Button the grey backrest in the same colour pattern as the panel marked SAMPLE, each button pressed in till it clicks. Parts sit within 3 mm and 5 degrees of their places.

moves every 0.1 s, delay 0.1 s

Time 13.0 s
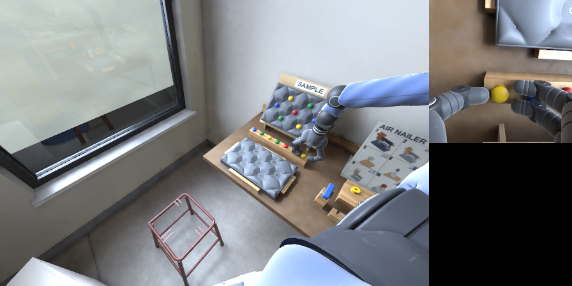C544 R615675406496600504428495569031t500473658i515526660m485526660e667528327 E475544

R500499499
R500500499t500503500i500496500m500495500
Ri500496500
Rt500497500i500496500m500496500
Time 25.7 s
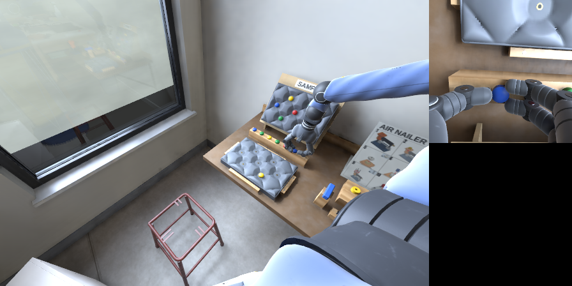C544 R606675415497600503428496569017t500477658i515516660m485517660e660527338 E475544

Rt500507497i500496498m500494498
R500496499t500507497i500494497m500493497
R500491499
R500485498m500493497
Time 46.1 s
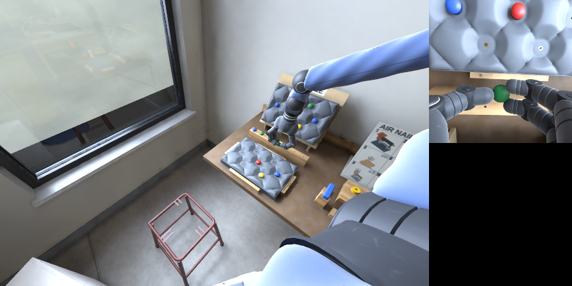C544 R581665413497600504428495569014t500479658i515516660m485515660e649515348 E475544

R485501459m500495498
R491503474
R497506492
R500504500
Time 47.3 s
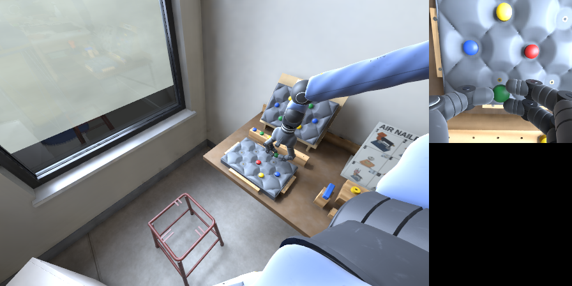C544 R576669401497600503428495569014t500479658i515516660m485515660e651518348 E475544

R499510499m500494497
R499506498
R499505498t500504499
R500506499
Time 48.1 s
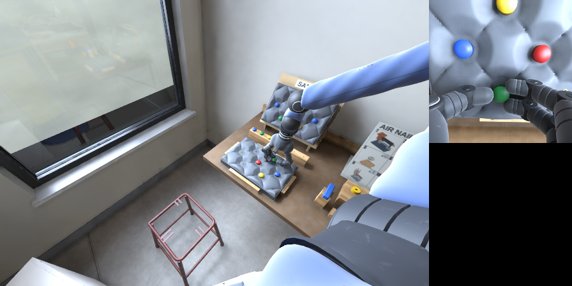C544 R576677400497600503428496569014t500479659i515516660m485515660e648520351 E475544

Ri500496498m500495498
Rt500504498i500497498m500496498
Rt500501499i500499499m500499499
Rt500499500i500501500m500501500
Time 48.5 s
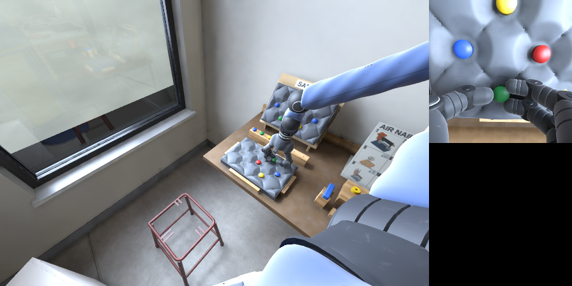C544 R576677400497600503428495569015t500479658i515516660m485515660e648520352 E475544

Rt500497500i500502500m500502500
Rt500496500i500503500m500503500
Ri500503500m500503500
hold
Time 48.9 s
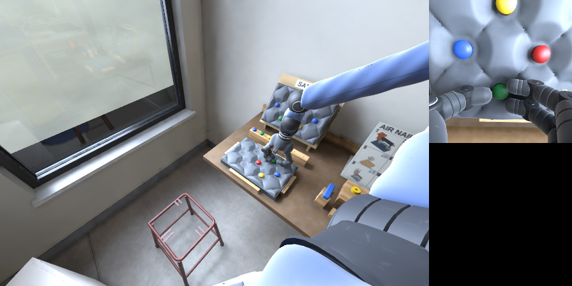C544 R575677400497600503428495569020t500476658i515519660m485518660e648520352 E475544

Rt500498501
Rt500498501
R499494500t500497501
R497490501
R493489504502500502500t500501500i500501499m500503499
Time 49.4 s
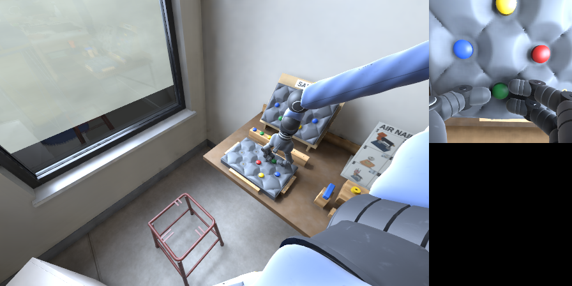C544 R575677400497600503428496569023t500474659i515520660m485519661e648520351 E475544

R490492507504500503500t500503500i500501500
R491497507505500504500m500502500
R494501505504500504500t500502500
R497505502503500503500
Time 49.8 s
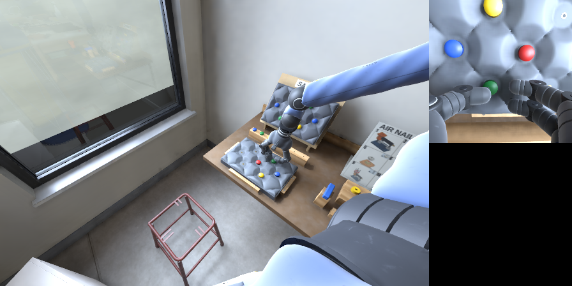C544 R572674403493599507428490569023t500475659i515521660m485522660e650521350 E475544

R499507500t500501500
R499507499
R498507500
hold
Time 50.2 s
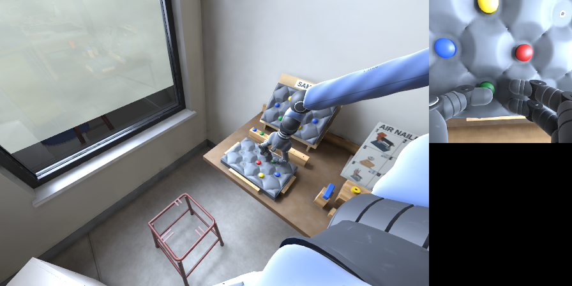C544 R571676404491599510428487569021t500478657i515521660m485522660e651523349 E475544

R499505500t500499504
Rt500498505
hold
R499502501500500501500t500492506i500505500m500504500
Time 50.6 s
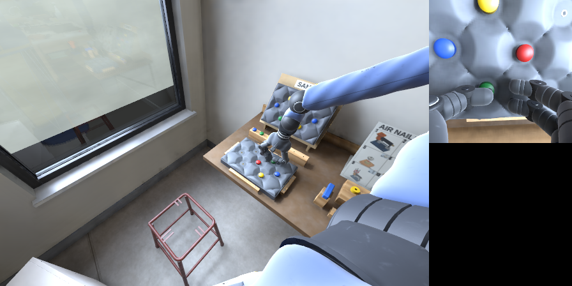C544 R572677405491599509428487569021t500478656i515521660m485522660e650523351 E475544

R500491506498500499500t500491506
R501479514496500496500t500491505
R503475528496500496500t500495501
R506479539498500497500t500501498
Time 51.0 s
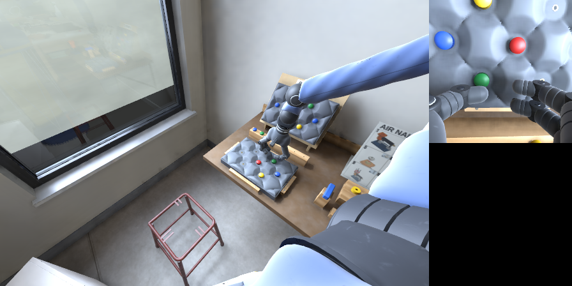C544 R572670411495600504428494569034t500469661i515526660m485526660e643516354 E475544

R509487548499500498500
R509493552t500503498
R509497554
R509497551
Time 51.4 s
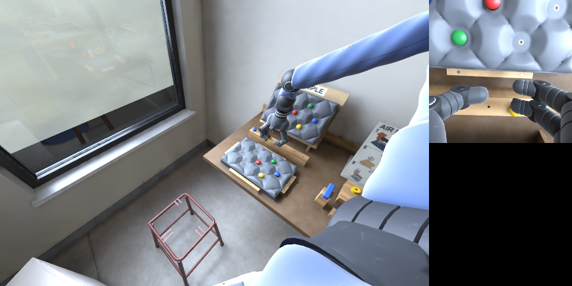C544 R576668430497600502428496569032t500472659i515526660m485526660e635512361 E475544

R506497531
hold
R500497498
hold
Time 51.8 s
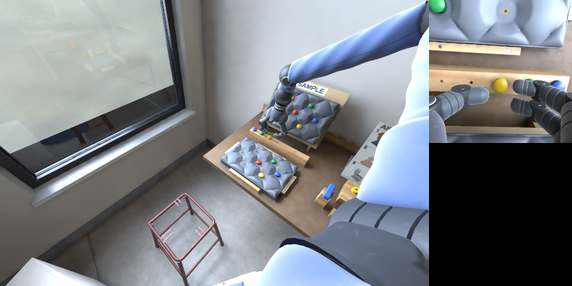C544 R578667441497600502428496569031t500472659i515526660m485526660e629512366 E475544

hold
hold
hold
R499499499
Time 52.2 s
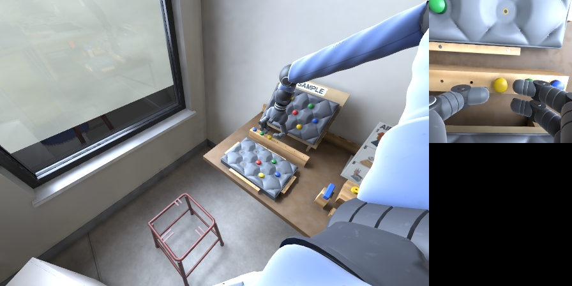C544 R578667441497600503428496569031t500472659i515526660m485526660e629512366 E475544

hold
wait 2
R500507498
R500516498
R500516499
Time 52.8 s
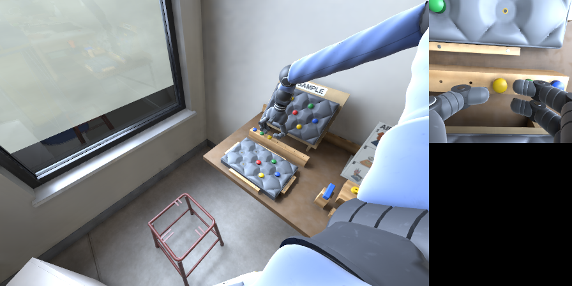C544 R578669441497600503428496569031t500472659i515526660m485526660e628513366 E475544

R499511499
R499506498
R500503498
hold
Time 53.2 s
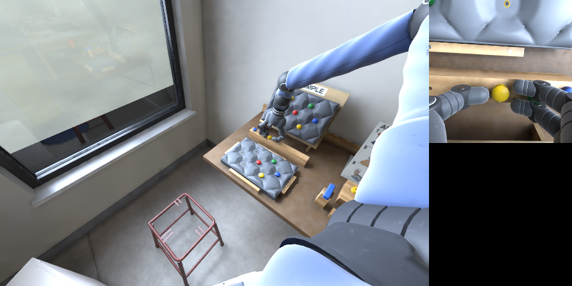C544 R578675441497600503428496569031t500472659i515526660m485526660e627516368 E475544

hold
Rt500503500i500496500m500495500
Rt500504500i500495500
Rt500504500m500495500
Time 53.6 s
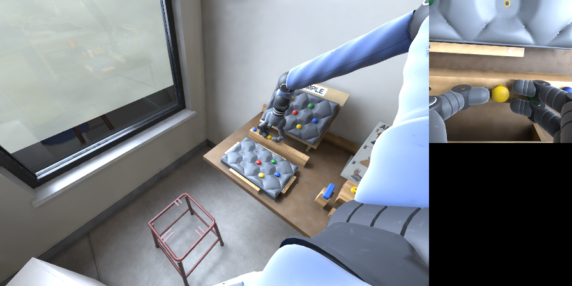C544 R578675442497600504428495569026t500475659i515524660m485523660e627516368 E475544

Rt500503500i500495500m500495500
Rt500503500i500495500m500495500
Rt500498500i500495500m500495500
Ri500495500m500494500
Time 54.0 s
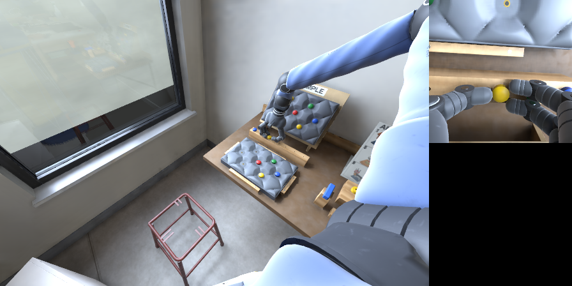C544 R578675442497600504428495569019t500477658i515520660m485517660e627516368 E475544

R500500498i500495500m500494500
Ri500495500m500499499
Ri500495500
Ri500495500
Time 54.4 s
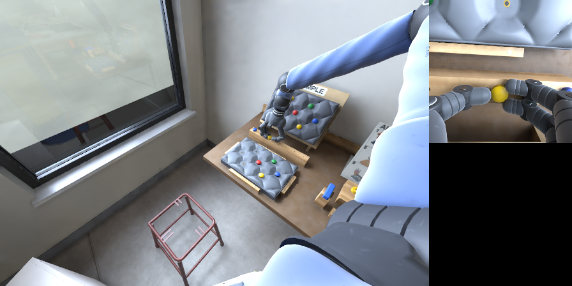C544 R578675441497600503428495569017t500475658i515515660m485514660e627516368 E475544

Rt500503500i500499499m500497499
Rt500506499i500498498m500495499
Rt500508498i500496497m500493498
R500499498t500507497i500494497
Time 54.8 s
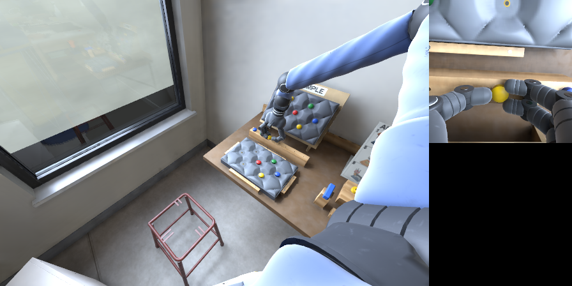C544 R578675441497600503428496569014t500478658i515515660m485514660e627516369 E475544

R500494498t500508498i500493497m500493497
R500489498
R500483498t500507497i500492496m500492496
R498479497
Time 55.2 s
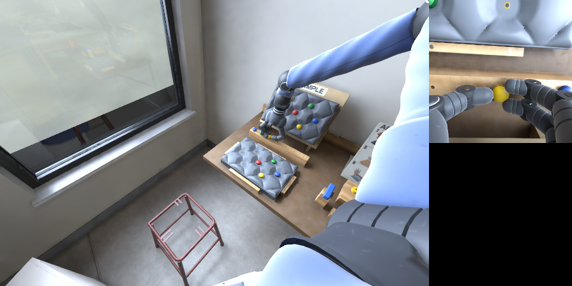C544 R578673441497600503428496569013t500478658i515515661m485514661e627515367 E475544

R489479489
R479482479
R469489469
R463496463
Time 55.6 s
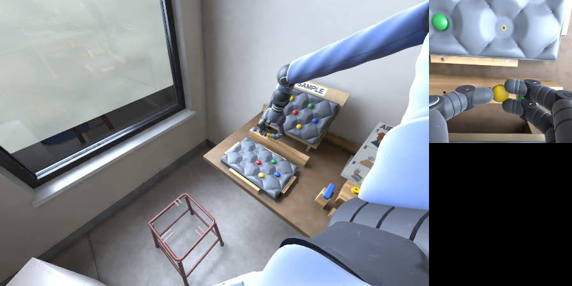C544 R572665435497600504428495569013t500478658i515514661m485513661e629511365 E475544

R462500460
R464501462
R477504476
R493506492
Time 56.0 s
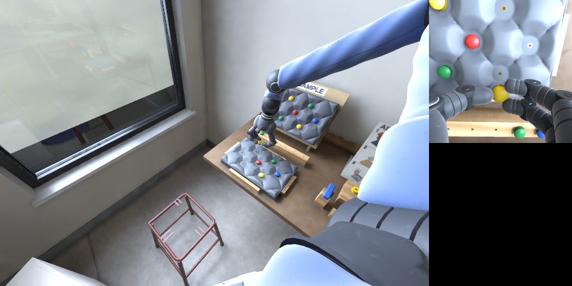C544 R556666419498600504428496569013t500478658i515514661m485513661e626509367 E475544

R501504500
hold
hold
R499498498
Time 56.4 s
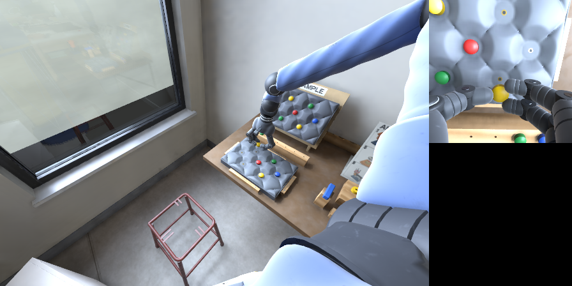C544 R556668419497600503428496569013t500478658i515514661m485513661e626510367 E475544

hold
hold
R500498499
hold
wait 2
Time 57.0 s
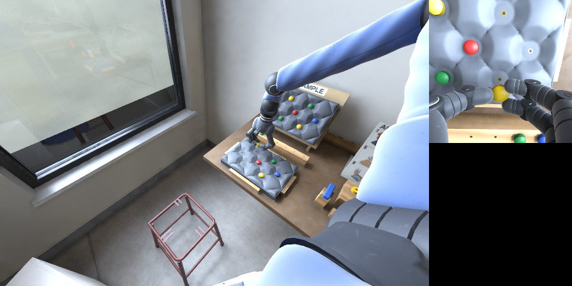C544 R556667419497600503428496569013t500478658i515514661m485513661e626510367 E475544

R498507498
R497515497
R498515498
R499510499
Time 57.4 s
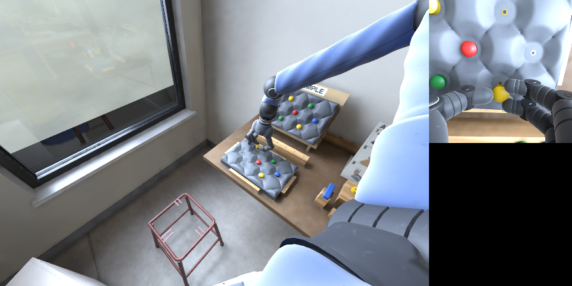C544 R556672419497600503428496569013t500478658i515514660m485513661e624511369 E475544

R499507499
R499506498
R499505498
R499505499
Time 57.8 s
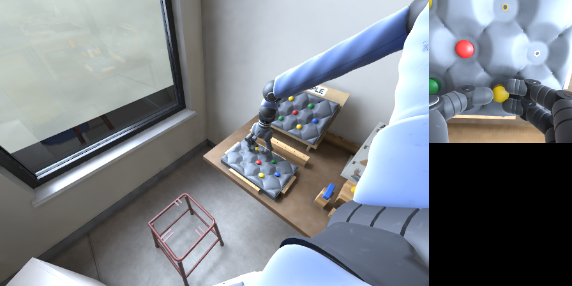C544 R556676419497600503428496569013t500478658i515514661m485513660e623514371 E475544

hold
hold
hold
Rt500505498i500495498m500494497
Rt500502499i500498499m500498499
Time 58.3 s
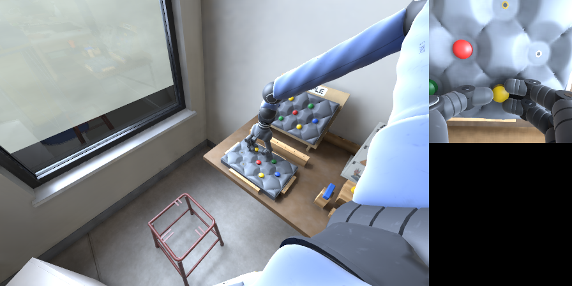C544 R556677419497600503428496569013t500478658i515514661m485513661e623514371 E475544

Rt500499500i500501500m500501500
Rt500498500i500502500m500502500
Rt500497500i500504500m500504500
Rt500496500i500504500m500504500
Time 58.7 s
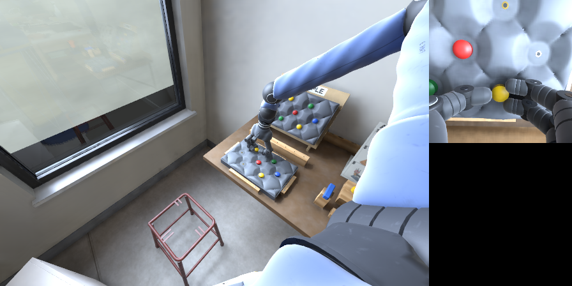C544 R556677419497600503428496569017t500476659i515516661m485515661e623515371 E475544

Rt500498500i500506500m500506500
Rt500501500
hold
hold
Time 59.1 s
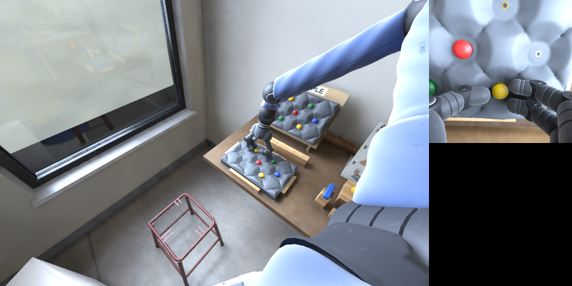C544 R556677419497600503428496569024t500475658i515522661m485521661e623514371 E475544

R500498499
R499494500
R497489501t500501500
R493489504502500502500i500499499
R490492507504500504500t500501500m500500499
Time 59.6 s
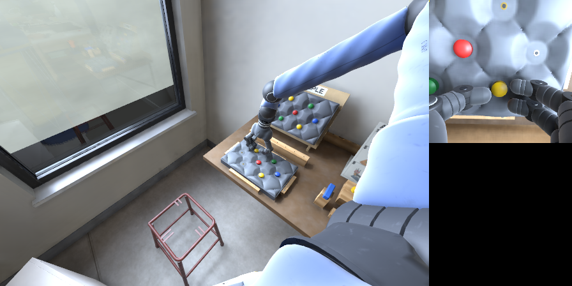C544 R555675420497600503428496569024t500476658i515522661m485521661e623513370 E475544

R492497506504500505500
R494501504504500504500
R497505501503500503500
R498507499
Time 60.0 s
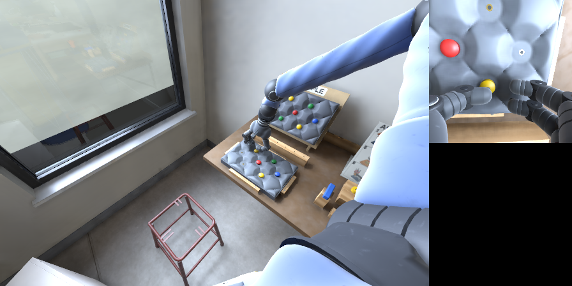C544 R552674423491599509428488569023t500476658i515522660m485521660e626515369 E475544

R499507499
R499506499
Rt500499502
Rt500499503
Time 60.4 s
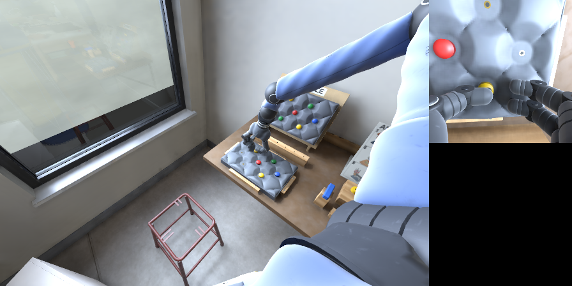C544 R552677423490599509428487569021t500478656i515522660m485521660e626517370 E475544

R499504500t500498504
hold
R500502500500500500500t500493505i500504500m500505500
R502492504499500498500t500492505
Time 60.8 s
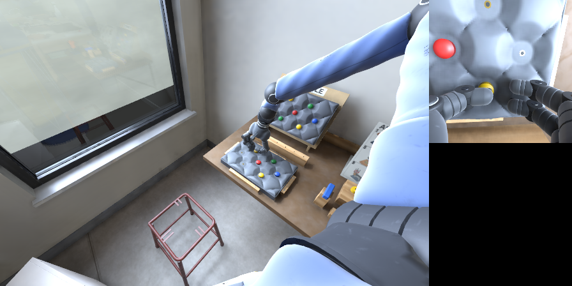C544 R552677423491599509428487569021t500478656i515522660m485521660e626517370 E475544

R505481510497500496500t500491505i500504500
R511476518496500496500t500495502
R517477526497500496500t500500499
R523485534498500498500t500503498
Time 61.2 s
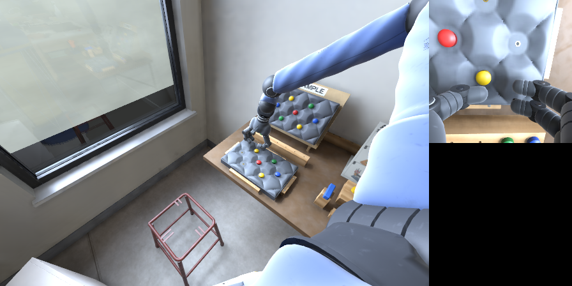C544 R554671427495600505428493569034t500470661i515526660m485526660e622512370 E475544

R525492539t500503498
R526497541
R524497539
R515497523
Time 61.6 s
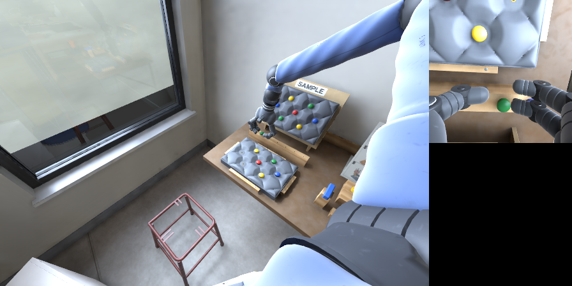C544 R565667444496600503428495569031t500472659i515526660m485526660e619511372 E475544

hold
hold
hold
R499507499
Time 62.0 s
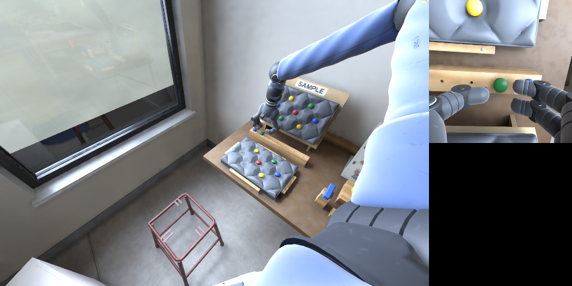C544 R569667450496600503428496569031t500473659i515526660m485526660e618511373 E475544

R499516499
R499517499
R499511498
R499506498
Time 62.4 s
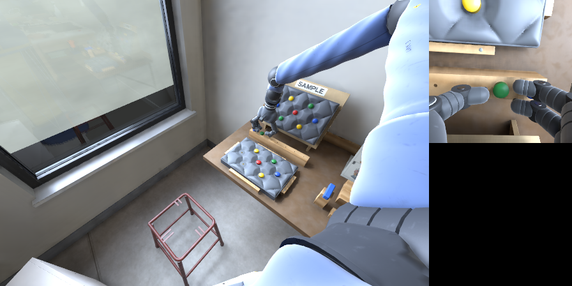C544 R569673450497600503428496569031t500473659i515526660m485526660e616514375 E475544

R500503498
hold
hold
Rt500504500i500495500m500495500
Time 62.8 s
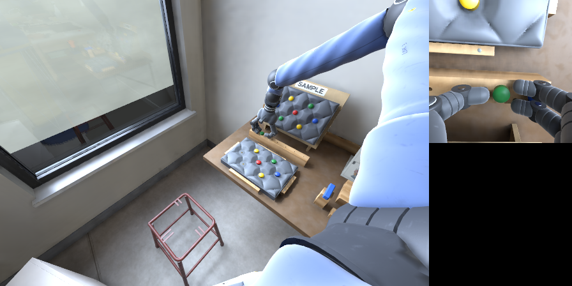C544 R569675450497600503428495569031t500473659i515526660m485526660e616516375 E475544

hold
Ri500495500m500495500
Rt500503500i500495500m500495500
Ri500495500m500495500
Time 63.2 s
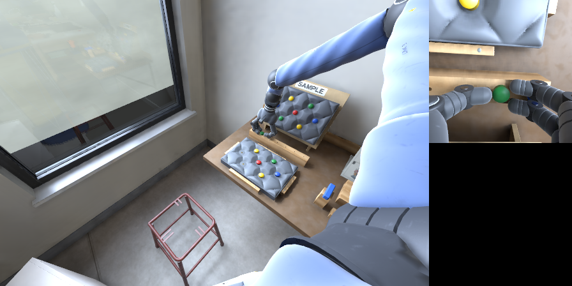C544 R569675450496600503428495569022t500477658i515521660m485521660e616516375 E475544

Rt500503500i500495500m500495500
Rt500503500i500495500m500495500
Rt500499500i500495500m500501500
Rt500500499i500499499m500499499
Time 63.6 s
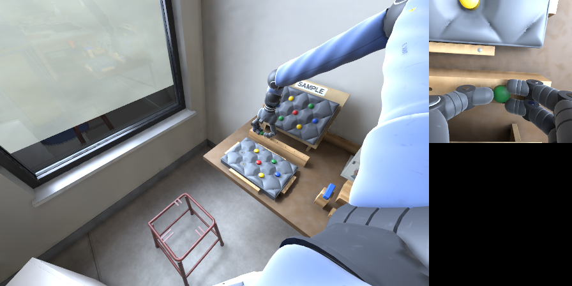C544 R569675450497600503428495569016t500479659i515517660m485517661e616516375 E475544

Rt500503498i500498498m500497498
Rt500507497i500496497m500494497
Rt500505498i500497498m500497498
R499496499t500505499i500496499m500496499
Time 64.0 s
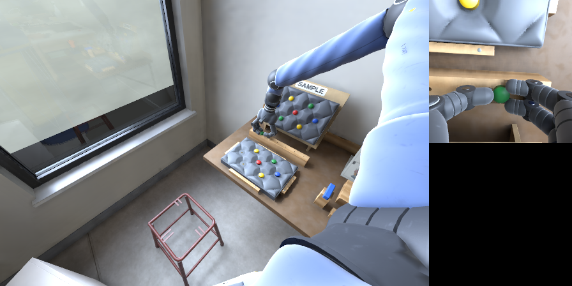C544 R569675450497600503428495569015t500479657i515516660m485517660e616516375 E475544

R499491499m500495499
R499485498i500496498m500495498
R500481498t500505498i500494497m500494497
R496479493500500499500
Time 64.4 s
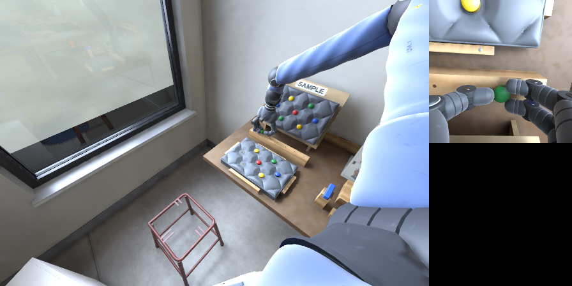C544 R569671450496600503428495569015t500480658i515516660m485517661e617514374 E475544

R489479483
R482485471m500494497
R477493462t500506498
R473498457m500493497
